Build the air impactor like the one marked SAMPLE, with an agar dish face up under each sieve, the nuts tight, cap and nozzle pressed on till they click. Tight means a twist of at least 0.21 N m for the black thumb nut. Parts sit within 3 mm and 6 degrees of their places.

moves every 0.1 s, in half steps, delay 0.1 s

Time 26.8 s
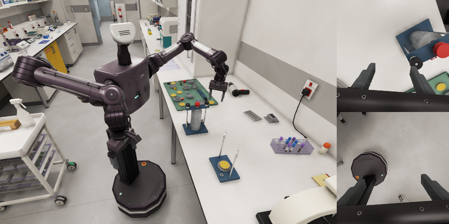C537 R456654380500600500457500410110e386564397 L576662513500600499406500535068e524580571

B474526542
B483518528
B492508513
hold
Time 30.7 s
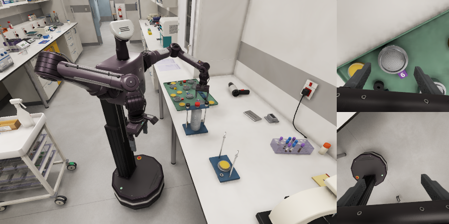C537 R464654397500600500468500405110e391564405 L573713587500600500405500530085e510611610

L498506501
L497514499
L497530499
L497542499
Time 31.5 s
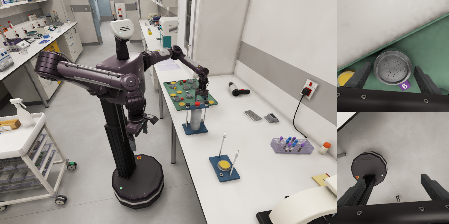C537 R465654397500600500468500405110e391564405 L573726587500600500405500530085e513616607

hold
L498500501
hold
hold
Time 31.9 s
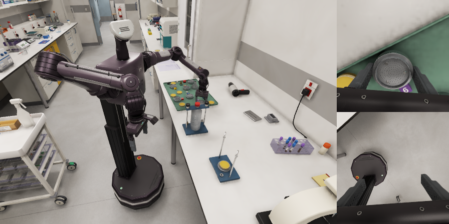C537 R464654397500600500468500405110e391564405 L573727587500600500405500530075e513617606

hold
L498496501500500500493
L498486501500500500504
L497474499
L497454497
L495434493500494500500
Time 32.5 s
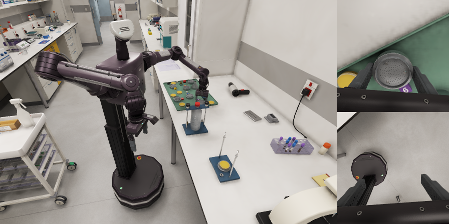C537 R465654397500600500468500405110e391564405 L573723587500600500405500530075e512615608

L495422481500472500500
L495420470500452500500e495474504
L494426462500442500500
L494434457500438500500
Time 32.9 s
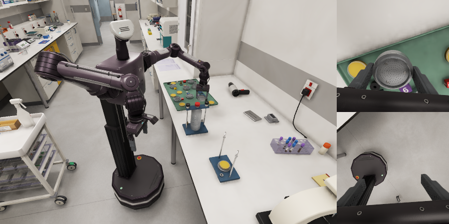C537 R464654397500600500468500405110e391564405 L572707582500600500400501505075e509610611

L492440456501436502500
L493442453501436502500e513478482
L493442453500436500500e512468481
L493440453500436500500e511462479
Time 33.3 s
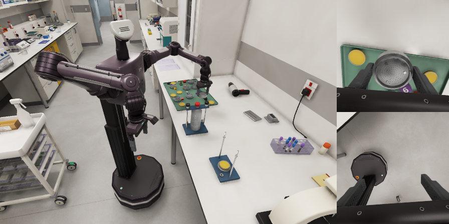C537 R465654397500600500468500405110e391564405 L572694572500600500409500458075e510605609

L491440454498436501500e513460473
L492442456500436500500e512462474
L494442455500436500500e512460470
L494440455500436500500e511456466
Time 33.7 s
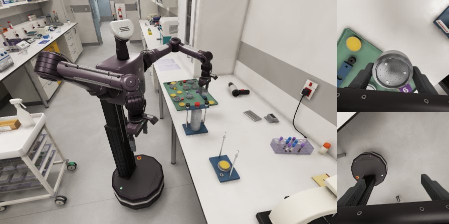C537 R464654397500600500468500405110e391564405 L570681562500600500440500420075e512596604

L494440455498436501500e506450466
L492442456498438501500e505452464
L492442456500448500500e505454462
L491446460500460500500e505462462
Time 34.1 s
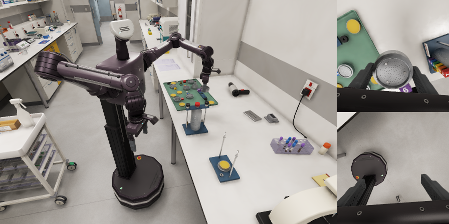C537 R465654397500600500468500405110e391564405 L569669552500600500483500401075e512586597

L495458470500476500500e502472471
L495476482500490500500e502482478
L497488493
hold
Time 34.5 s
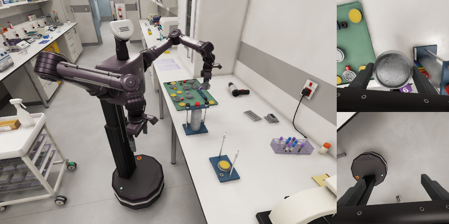C537 R464654397500600500468500405110e391564405 L569661546500600500498500400075e512582594

hold
hold
hold
hold
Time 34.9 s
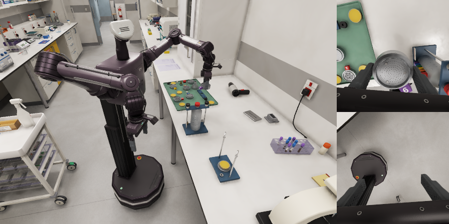C537 R464654397500600500468500405110e391564405 L569661546500600500498500400075e512581593

hold
hold
L497498503
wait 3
L498498501 B502498496
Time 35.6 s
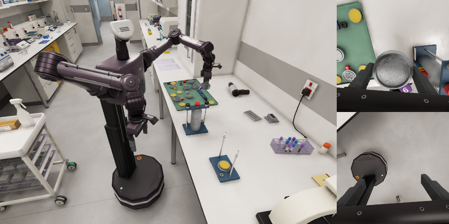C537 R464654397500600500468500405110e391564405 L569661546500600500498500400075e512581594

B508490485
B517480470
B526469455
B532461443
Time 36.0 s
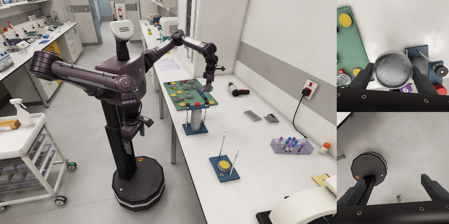C537 R460653389500600499462499408110e389564401 L573661532500600499492499400075e518581584

B536455435
B538453431
B537453432
B534457437
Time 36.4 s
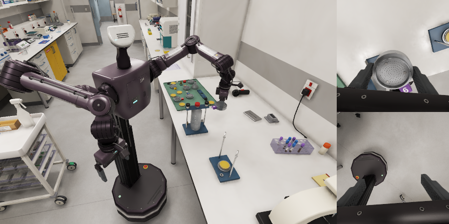C537 R439655353499600501442500419110e371564383 L582661466500600501470501405075e541581528

B529463445
B522472457
B515481472
B507492488
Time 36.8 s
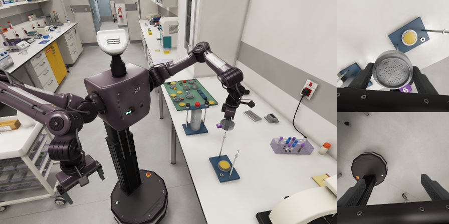C537 R422655335500600501431501427110e358564375 L578661428501600501457501410075e547581497

hold
hold
hold
hold
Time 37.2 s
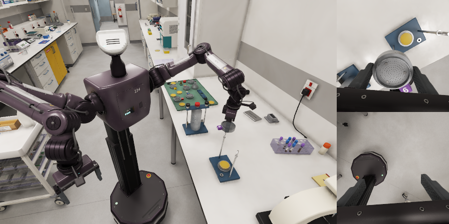C537 R422653338500600500431500427110e358564375 L579661430500600499457500410075e547581496

hold
hold
hold
hold
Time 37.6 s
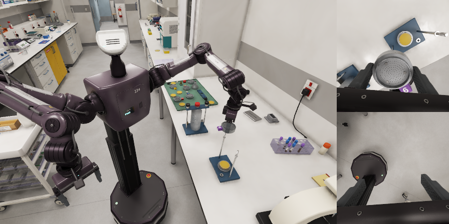C537 R422654336500600501431500427110e359564374 L579661428500600500457501410075e547581495

hold
L500498494
L502500476
L503508452
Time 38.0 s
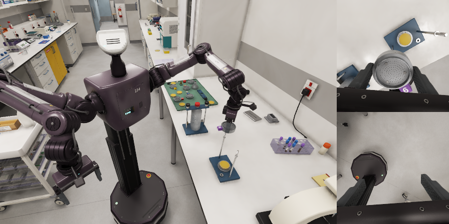C537 R422654337500600500431500427110e359564374 L579661426500600500457500410075e547581492

L505516436
L504532438
L504550454
R498498505 L502572478
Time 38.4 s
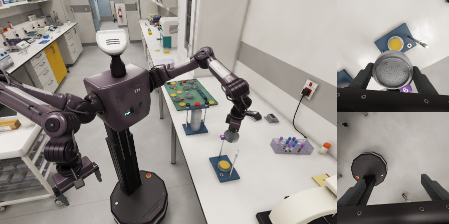C537 R422654336500600501431500427110e359564374 L581668413500600501457501410075e548585479

L501590497e513538482
L500600506e514546486
L500604504e518564487
L499606503e518578487
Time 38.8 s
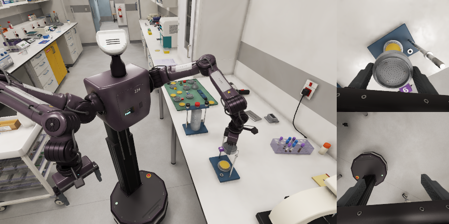C537 R422654336500600500431500427110e359564374 L581687412500600500457500410075e550591477

L499602503e513572489
L499588503e507564485
L499566503e504552488
L497544503e501538491
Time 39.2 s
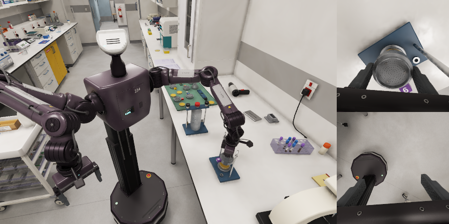C537 R422654336500600500431500427110e359564374 L581710412500600500457500410075e554609474

L499526503e498524490
L499510503e499510492
hold
hold
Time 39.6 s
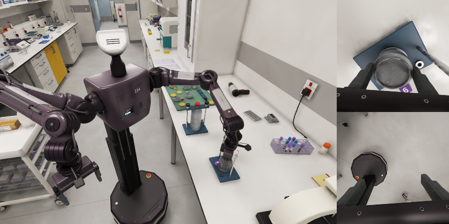C537 R422654336500600500431500427110e359564374 L581714412500600500457500410075e554612474

hold
L497506503
L497514503
L498520501
L498522501
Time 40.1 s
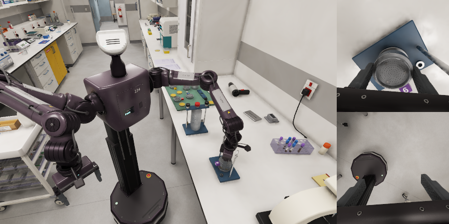C537 R422654336500600500431500427110e359564374 L581715412500600500457500410075e554613474

L499520503
L499516503
L499510503
hold
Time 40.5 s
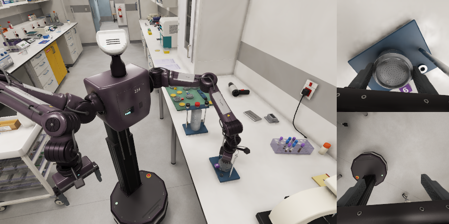C537 R422654336500600500431500427110e359564374 L581720412500600500457500410075e553616472

L499500503
hold
L499500503500500500512
hold
hold
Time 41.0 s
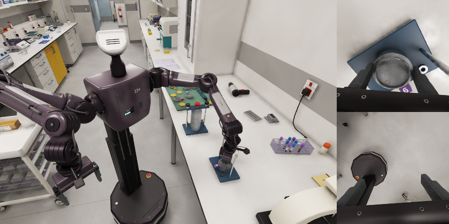C537 R422654336500600500431500427110e359564374 L581720412500600500457500410075e553616472

hold
hold
L499486503
L499470503
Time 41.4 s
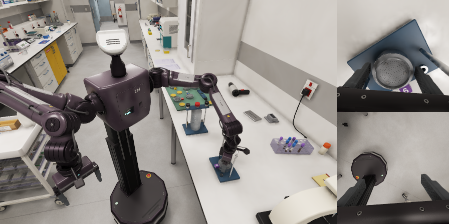C537 R422654336500600500431500427110e359564374 L581720412500600500457500410087e554615473

L499446503
L497426503e502460510
Re506498493 L499404503e497450510
L498392501e495448510
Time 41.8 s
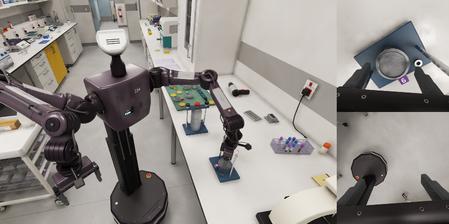C537 R422654336500600500431500427110e359563374 L581710412500600500457500410087e554610475

L497388503e493450509
L497386503e489442500
L499390503e483434496
L497394503e478430493
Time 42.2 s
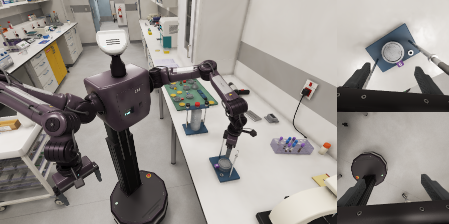C537 R422654336500600500431500427110e359564374 L581682412500600500457500410087e552594479

L496410517e479440506
L495428532e482450520
L493452554e489466543
L491470567
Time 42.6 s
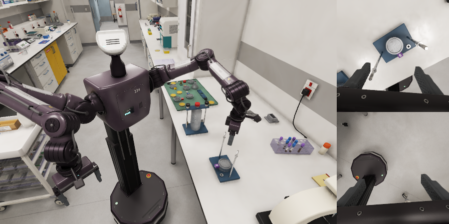C537 R422654336500600501431500427110e359564374 L580664416501600500457500410087e548582485

L492488559
L495496536
L496498517
hold
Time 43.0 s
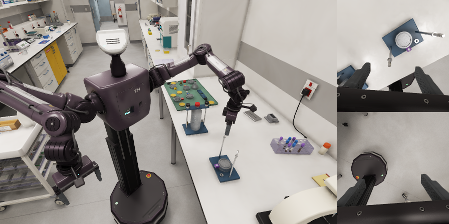C537 R422654337500600500431500427110e359564374 L579662427500600500457500410087e548582494

hold
hold
hold
B495504507
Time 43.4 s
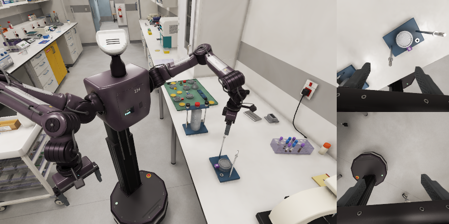C537 R422654336500600500431500427110e359564374 L578662427500600500457500410087e548582494

B487511519
B477520532
B468527543
B461532553
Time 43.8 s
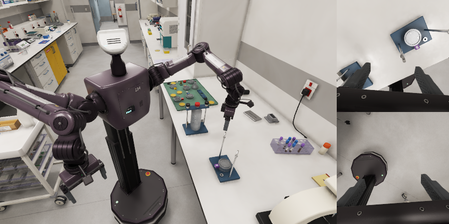C537 R430655344500600501436501423110e364564381 L579662445500600501463501407087e543582517

B456536560
B452538565
B450539567
B451538566
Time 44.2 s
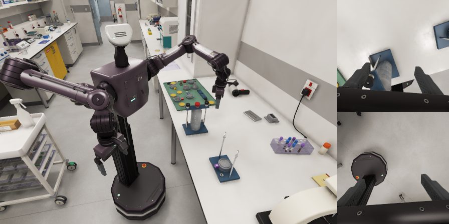C537 R447654373500600500452500412110e377564395 L575662501500600500481500402087e525582564

B454536563
B458533557
B465529548
B473523538
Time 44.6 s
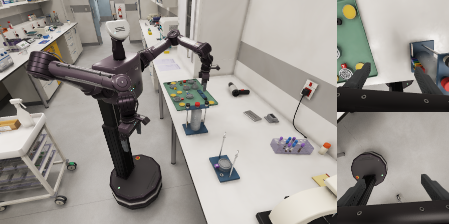C537 R458654403500600500469500405110e386564411 L560662552500600500500500400087e502582602

B482515526
L501500491 B492507512
hold
hold
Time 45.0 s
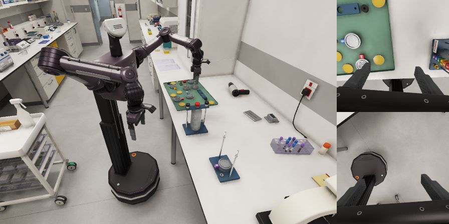C537 R461654414500600500475500403110e388564415 L553662569500600500506500400087e494582611

hold
hold
hold
hold
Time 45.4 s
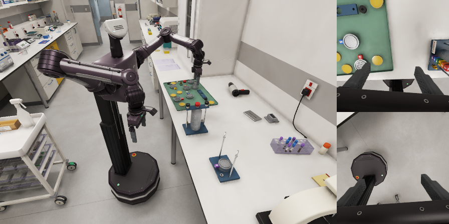C537 R462655412499600501475500403110e387564415 L554662567500600501506501400087e494582611

hold
hold
hold
L493508503
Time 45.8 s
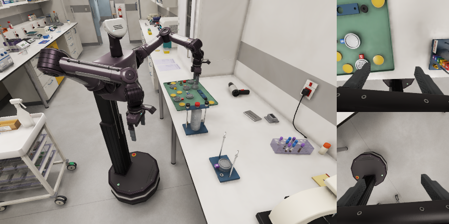C537 R461654413500600500475500403110e388564415 L554662568500600500506500400087e494582611

L485520510500502500500
L478538515500510500500
L471552520500520500486
L466564524500528500500
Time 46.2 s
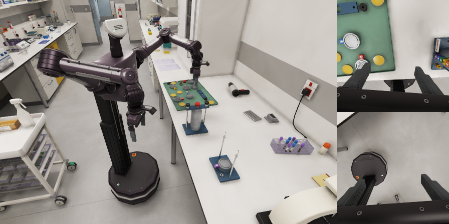C537 R461654413500600500475500403110e387564415 L551668570500600501501501400087e493586616

L465572526499534498500
L462574525500536500500e489526528
L462572523500536500500e492532524
L464572524500536500500e492544529
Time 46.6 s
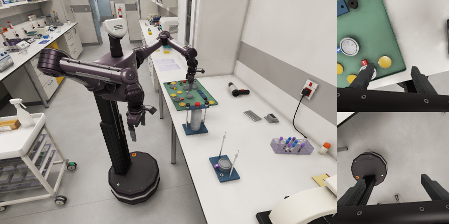C537 R461654413500600500475500403110e387564415 L544682575500600501478501402073e491591622

L462574525500536500500e490548530
L462574525500536500500e488544526
L464572524500536500500e488550524
L465566522498530501500e484552525
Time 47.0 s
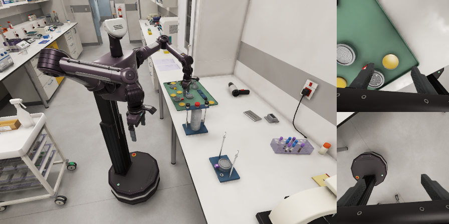C537 R461654413500600500475500403110e387564415 L535701581500600501449500414073e487604630

L469556520499522498500e486544518
L476542516499514498500e488530513
L484526508e494520507
L493510503
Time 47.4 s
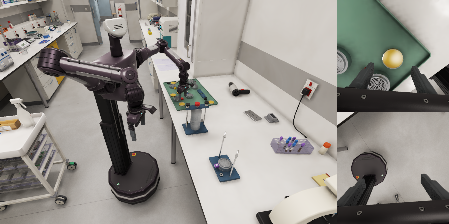C537 R461654413500600500475500403110e388564415 L530712585500600500437500423073e484611633

L496502501
hold
hold
L498506501
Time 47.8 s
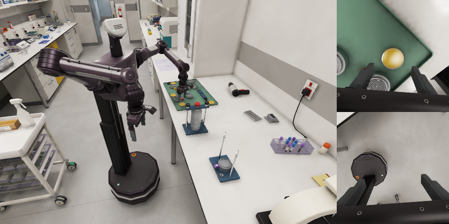C537 R461654413500600500475500403110e388564415 L529713585500600500437500422073e484611634

L498516501
L500530500
L500542500
L500544500e515522490
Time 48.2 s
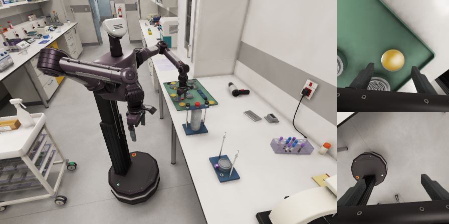C537 R461654413500600500475500403110e388564415 L530718585500600500437500422073e486613632

L498540501e509524490
L497528499
L498516501500500500480
L498508501
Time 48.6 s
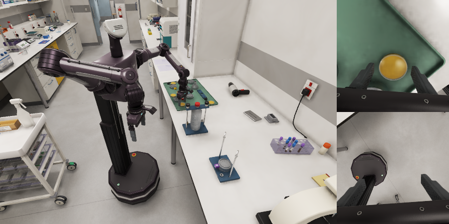C537 R461654413500600500475500403110e387564415 L530726585500600500437500422073e488617631

hold
hold
hold
hold
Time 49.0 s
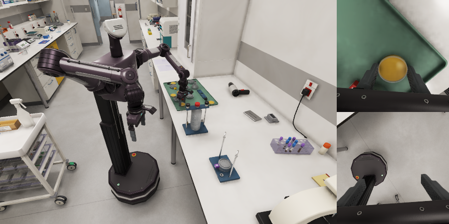C537 R461654413500600500475500403110e388564415 L530727585500600500437500422056e488617630

L498496501
L498486501500500500496
L497472499
L499450498500502500500
L503428497500508500500
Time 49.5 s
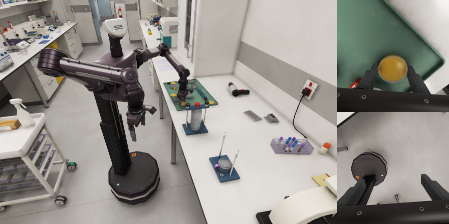C537 R461654413500600500475500403110e388564415 L530723585500600500437500422056e486615632

L514410491500526500500
L525400482502544499500
L536398476502554499500e523462476
L541402472501558502500e530450467
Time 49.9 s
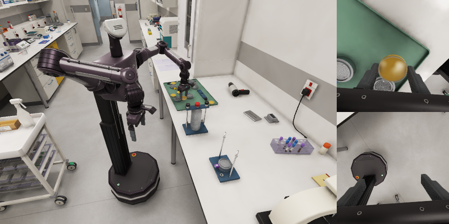C537 R461654413500600500475500403110e388564415 L534703582501600500420501440056e486609631

L542402471501560502500e528432461
L542400471500560500500e523428459
L541400472500558500500e520426452
L539404472500556500500e519432448
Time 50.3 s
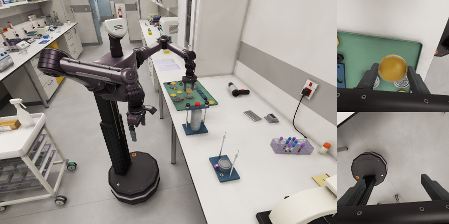C537 R461654413500600500475500403110e387564415 L544681575500600500402500481056e491594623

L538414475501548497500e514436447
L531428480502534499500e511446451
L520448486500520500500e507462461
L512468491e503478475
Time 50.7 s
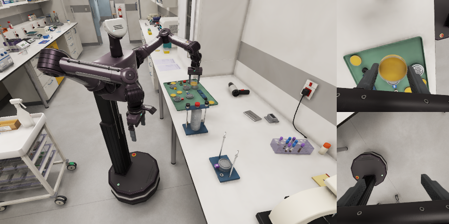C537 R461654413500600500475500403110e387564415 L552663570500600500401500513056e493582613

L506484498e503490486
hold
hold
hold
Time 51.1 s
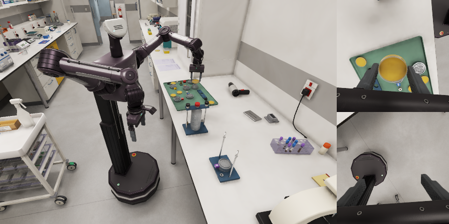C537 R461654413500600500475500403110e387564415 L553661569500600500401500515056e493581612

hold
B505496493
B513488481
B522480469
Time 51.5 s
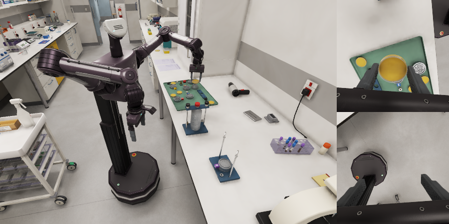C537 R460653412500600500474500403110e387564413 L554661567500600499401501516056e497581607

B529472457
B535465447
B540460440
B544457435
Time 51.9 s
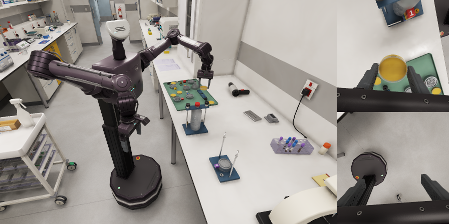C537 R454654388499600500461500408110e380564399 L569661528500600500405500530056e519581573

B544456433
B543456434
B541459437
B538463443
